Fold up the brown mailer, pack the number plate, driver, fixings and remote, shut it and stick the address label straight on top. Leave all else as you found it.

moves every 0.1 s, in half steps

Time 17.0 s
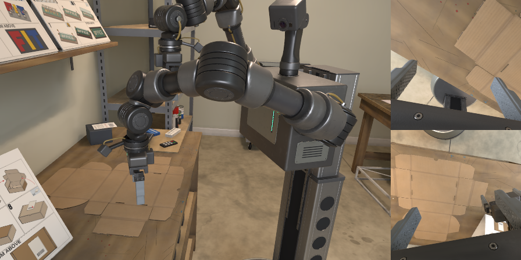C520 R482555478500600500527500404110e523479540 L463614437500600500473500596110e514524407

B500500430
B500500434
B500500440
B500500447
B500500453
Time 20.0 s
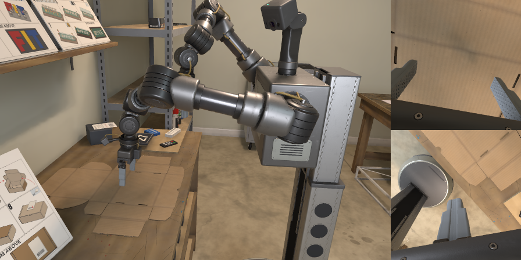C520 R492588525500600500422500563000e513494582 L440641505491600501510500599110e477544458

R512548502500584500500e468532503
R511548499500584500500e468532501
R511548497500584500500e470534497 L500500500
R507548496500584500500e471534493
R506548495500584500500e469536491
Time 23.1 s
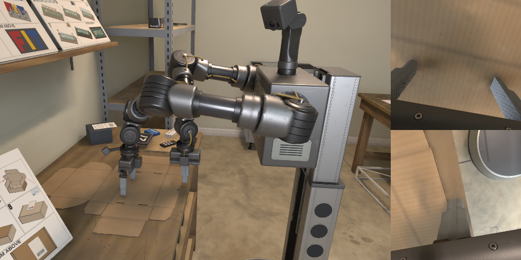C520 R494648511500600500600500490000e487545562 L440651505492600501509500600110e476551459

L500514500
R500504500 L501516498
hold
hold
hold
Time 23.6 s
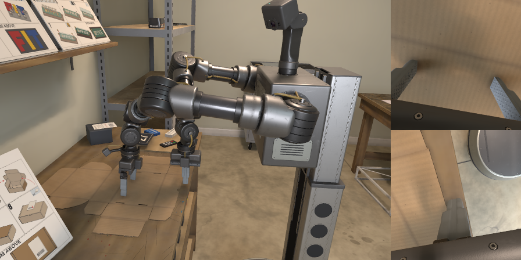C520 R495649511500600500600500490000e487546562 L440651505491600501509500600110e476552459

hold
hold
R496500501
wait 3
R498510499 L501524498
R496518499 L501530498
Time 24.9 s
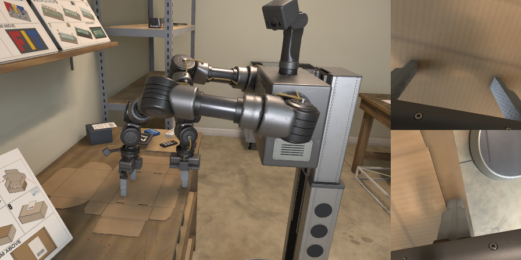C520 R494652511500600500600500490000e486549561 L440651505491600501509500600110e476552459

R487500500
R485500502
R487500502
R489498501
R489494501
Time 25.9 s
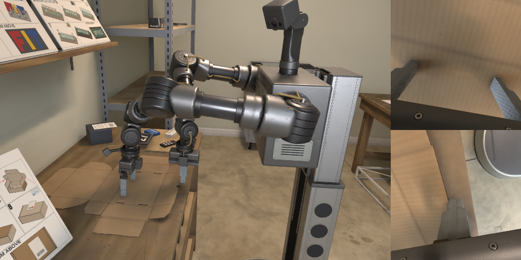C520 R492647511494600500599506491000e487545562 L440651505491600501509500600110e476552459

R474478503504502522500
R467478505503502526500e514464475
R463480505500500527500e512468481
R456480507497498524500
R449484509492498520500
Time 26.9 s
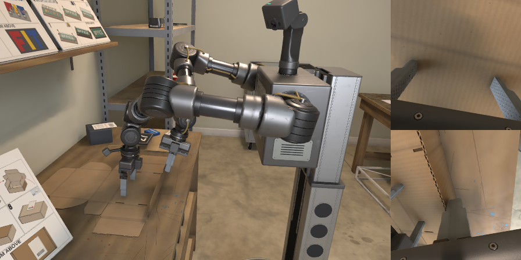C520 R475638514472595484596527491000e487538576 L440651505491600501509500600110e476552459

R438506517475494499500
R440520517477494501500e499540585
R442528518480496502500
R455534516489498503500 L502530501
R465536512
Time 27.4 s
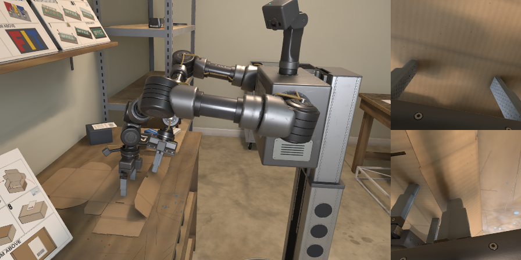C520 R464641517473590465596525491000e486549595 L440651505491600501509500600110e476552459

R472536510
R474538509
R476538509
hold
R481532509 L502532499
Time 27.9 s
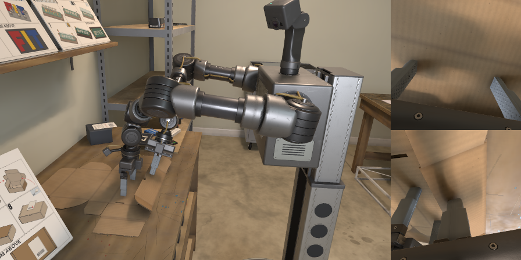C520 R461644517472589463596526491000e486552596 L440651505490599501509500600110e476552459

hold
R483528507
hold
hold
hold
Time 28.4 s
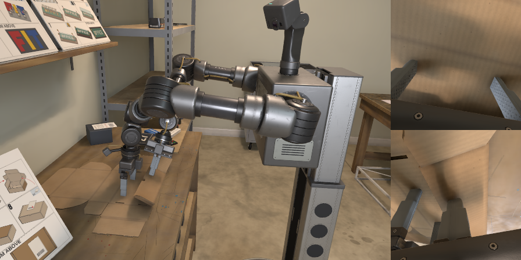C520 R461645517472589464596526491000e486552596 L440651505490599501509500600110e476552459

hold
hold
hold
hold
hold
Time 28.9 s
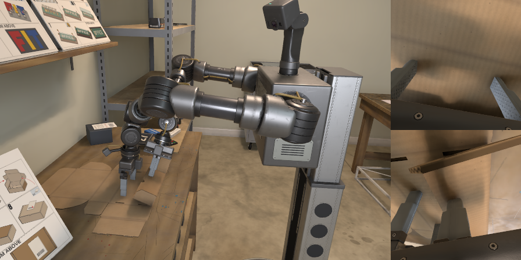C520 R460646517472589464596526491000e486553596 L440651505490600501509500600110e476552459

hold
hold
hold
R505488504
R518462503504498499500
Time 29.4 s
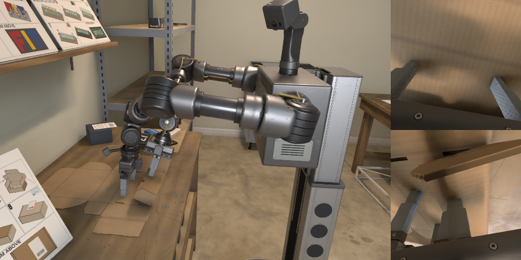C520 R461645517472589464596526491000e486552596 L440651505491600501509500600110e476552459

R513440512516476503500e511428493
R496434528527452506500e516412490
R477446547531440507500e519424500
R465468565530438505500e518444510
R459490573529438502500
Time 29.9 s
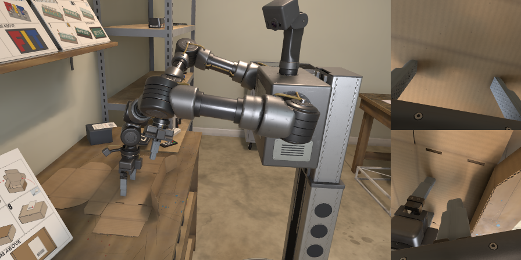C520 R460631526480594474589528534000e490534596 L440651505491600501509500600110e476552459

R454504576529436502500
R452514575527436500500
R451516577526434497500e498506499
R453516578524434497500e493522502
R451518577523434494500e490528497
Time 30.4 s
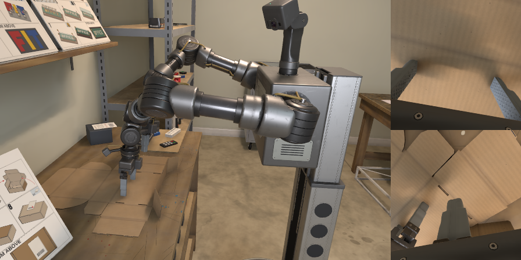C520 R450632545490599487558516580000e490534596 L440651505491600501509500600110e476552459

R447522570521434494500e485536481
R443530558517438491500e481546465
R434546536512454493500e478562449
R433562515507474496500e477582439
R453566502504490499500e484576451
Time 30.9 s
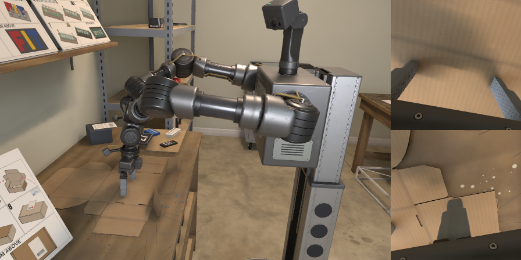C520 R434641559500600499511501599000e485548586 L440651505491600501509500600110e476552459

R475558499e492556472
R487536500e498532487
hold
hold
hold
hold
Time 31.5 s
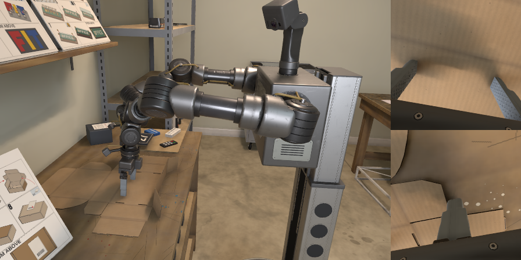C520 R431649559500600500510500600000e484556582 L440651505491600501509500600110e476552459

hold
R496506501
R494508500
hold
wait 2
R496512499
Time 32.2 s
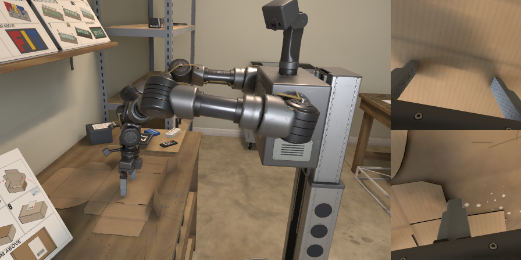C520 R431649559500600500510500600000e484556582 L440651505491600501509500600110e476552459

R494518498
R494520498
R494516498
R497512497
R495508494
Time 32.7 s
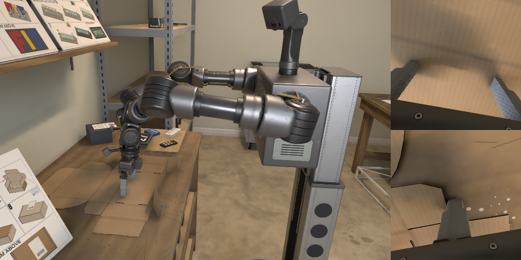C520 R431652559500600500510500600000e484559581 L440651505491600501509500600110e476552459

R496504493
R496504493
R494504492
R494504492
R494500492
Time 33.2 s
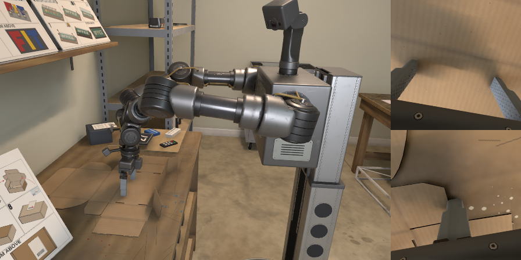C520 R431652558500600501510499599000e484559580 L440651505491600501509500600110e476552459

R494494492
R495488490498498499500
R495486490
R493484488
R494482486
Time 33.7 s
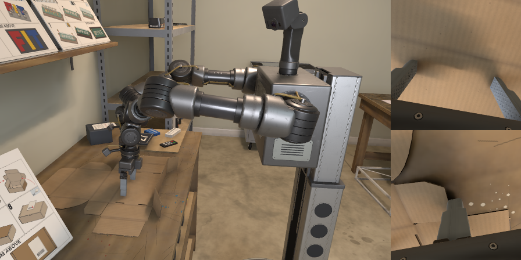C520 R431649557500600501510499600000e484557580 L440651505491600501509500600110e476552459

R495480484498500501500
R493480481499500504500
R492480477498498506500
R492478472498498506500
R491482468496498505500
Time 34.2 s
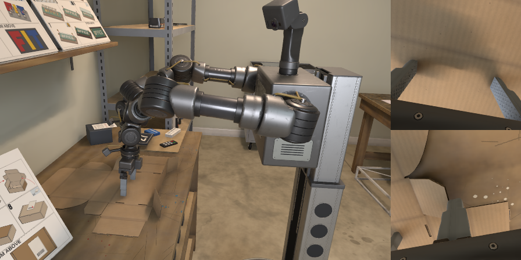C520 R430643555497600501510499600000e485551580 L440651505491600501509500600110e476552459

R490488464494500506500
R488496450485498508500
R486504435475496507500
R488504436469498505500
R492498439470498503500
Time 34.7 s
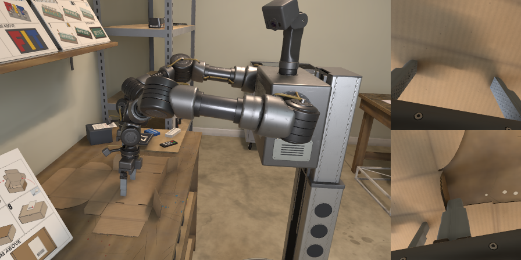C520 R429639541490599487508514599000e485551584 L440651505491600501509500600110e476552459

R493506441468498503500
R492518443468496503500 L502530499
R491532449470498503500
R491540455474498503500
R493538469
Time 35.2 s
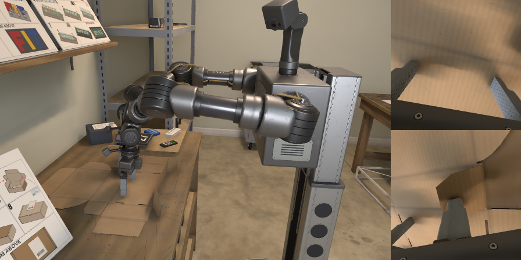C520 R428644527488591461505540592000e484561590 L440651505491600501509500600110e476552459

R494534479494498500500
R495526488
R495522494
hold
R496508499
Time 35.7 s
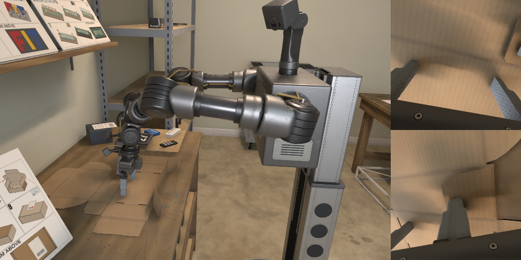C520 R427649524488590458504542591000e484565588 L440651505491600501509500600110e476552459

hold
R496506499
R496504499 L502526499
R497494503 L502502499
R498482508501500498500 L503472497500500500460e503470490
R499470518504502499500 L506446481501500502460e506446468
R504460520510502503500 L514430462503500505460e506440445
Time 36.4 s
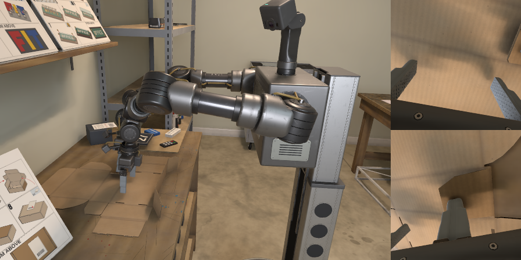C520 R427646526488591460505541591000e484562589 L440646503491600501509500600105e476546456

R513446512517504512500 L521432452503500505460
R520438496523506522500 L522436450503502505460
R532452476525508527500 L528446448503502505460
R541476460525508529540e502454461 L539454447503500505460
R545504449527508529540 L548464446504500507460
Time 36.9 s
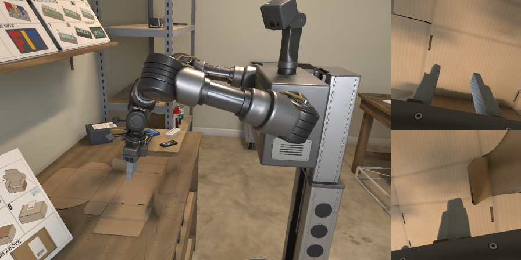C520 R434634524469593479505524597000e485549588 L448630490485599504510498599039e480533437

R539526447527508527540 L554474446504500507461
R528550456527508527540 L558482447503500505500
R516562469525508529540 L560488449503500505500e525480441
R505558483520508523540 L561492450503502505500
R500542494514506517540 L563494452503502505500
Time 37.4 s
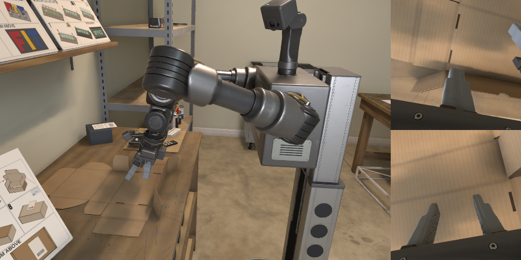C520 R440645514446584502509503600058e485554564 L463625476479597507511495599000e487527419

R499524498508502509540 L564506455503500505500
R500510500503500503538 L560522460501500504500
L551546472501500504500
L538566486503500505500e483548495
L526578497503500505500
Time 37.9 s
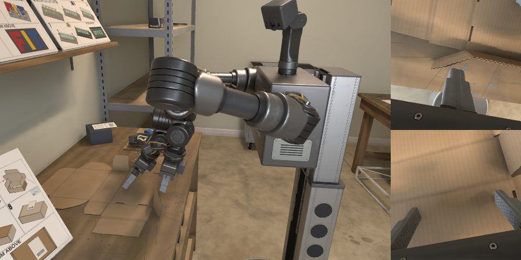C520 R440648514443582506509500600110e486557560 L478633467473596510511493599000e488533410

L517576505503502505500
R500508500 L510564507503502505500
R500516500 L506546506
R502518501 L505526504501500502500
R502518501 L501508502
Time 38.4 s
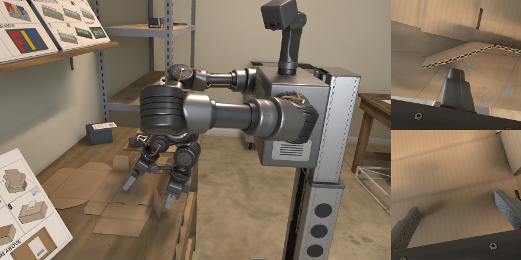C520 R440650513443582505509500600110e486558560 L480648468471595511512492599000e483547413

R499524502
R499530502e498526501
R499532502e498530506
Re498522501
hold
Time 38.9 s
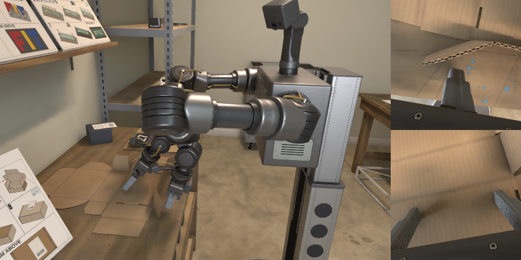C520 R440650513441581505509500600109e486560560 L481648469470595512512492599000e483548412

hold
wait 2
L494504500
L489504501
hold
hold
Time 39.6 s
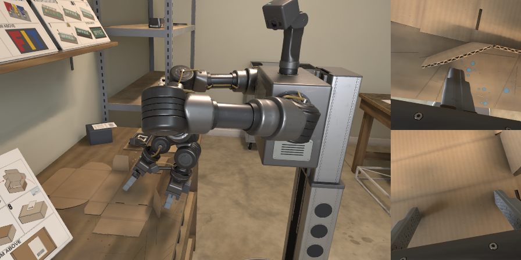C520 R440650513441581506509500600109e486560560 L480648469470595512512492599000e483548412

hold
L478504483509502492500
L458504466519506487500
L442504463527508485500
L434502476532508485500e562526408
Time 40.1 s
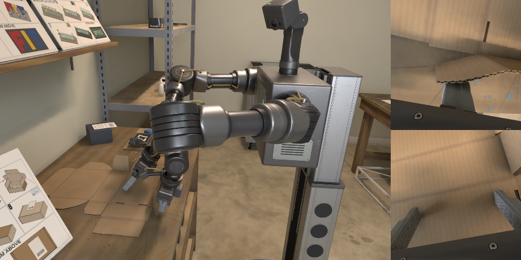C520 R440650513441581506509500600109e486560560 L474648464477595523515480597000e492552394

L431500493532508483500
L434500509530506484500
L438502525521504486500
L444502539508502488500
L458502554502500488500
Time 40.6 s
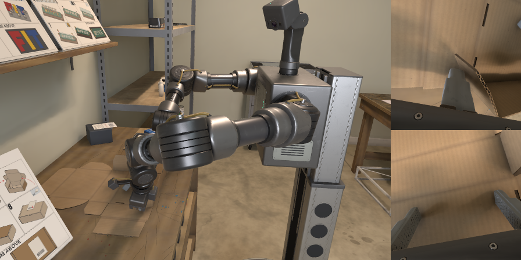C520 R440650513441580506509500600109e486560560 L460648466491590543515458590000e494557391

L473502561500500487500
L488504559498500487500
L500504554497498489500
L514502548499498489500e479498540
L523502542499500489500e484494533
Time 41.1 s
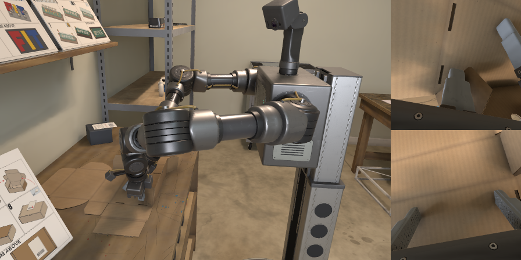C520 R440650513441581506509500600109e486560560 L457648480500591542510458590000e485557405

L525504533
L526504525
L523504513
L511502504
L477504485502500501500
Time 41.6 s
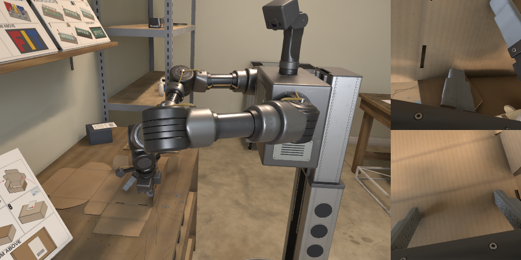C520 R440650513441581506509500600109e486560560 L464648487503591542509458590000e484557407

L448504465501500502500
L447504446501500509500
L466502435500500513500
L486504435500500513500
L501496442498500512500
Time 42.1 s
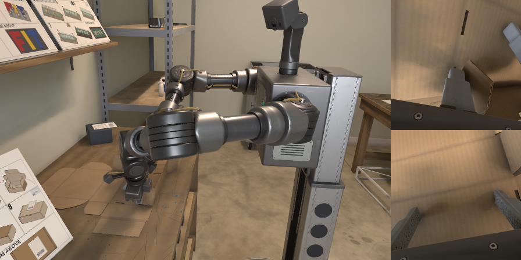C520 R440650513441581506509500600109e486560560 L456648474496590543512458590000e489557398

L504460461488498507500e520452477
L502422486477498501500e497420522
L502418521470498497500e476410564
L503442545470496497500
L498482535480498496500
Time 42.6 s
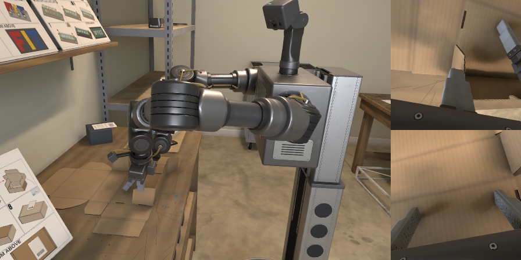C520 R440650513441580506509500600109e486560560 L459632473492597525512476596000e488540405

L486508512490500497500
L457510476493500496500
L429496453490500497500
L410502452489500496500
L405518456487500496500
